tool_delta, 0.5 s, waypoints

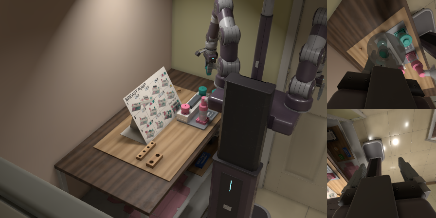R 783 1110 1683, 0 100 0, 85 0 -53, 94. L 275 1141 2016, -3 99 10, 23 10 -97, 32. Base. Camera 2250, 0 58 81, 100 0 0

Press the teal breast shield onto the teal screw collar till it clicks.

R500500500500500500500 L532563518504486564491 B500500500
